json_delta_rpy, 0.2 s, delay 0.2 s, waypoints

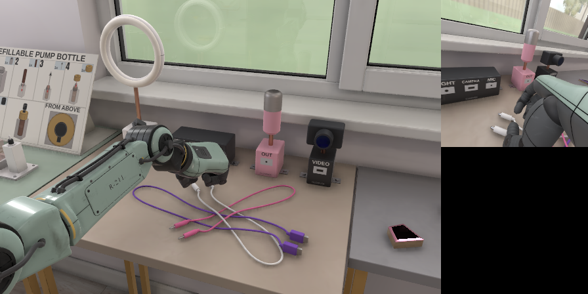R 415 458 41, 0 47 -88, 95 26 14, 9, tips 22 36 128, 24 77 130, 8 53 90, -13 48 80. Base. Camera 313 -322 514, 17 88 -44, 98 -19 -1

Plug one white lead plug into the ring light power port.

{"arm": {"position": {"x": -6.4, "y": 2.5, "z": -10.7}, "rotation": {"roll": 0.3, "pitch": 0.4, "yaw": 0.4}, "thumb": {"thumb_x": -0.1, "thumb_y": 0.0, "thumb_z": 0.0}, "index": {"index_x": -0.8, "index_y": -0.1, "index_z": 0.1}, "middle": {"middle_x": 0.0, "middle_y": -0.1, "middle_z": -0.5}, "ring": {"ring_x": -0.8, "ring_y": -0.2, "ring_z": 0.3}}}
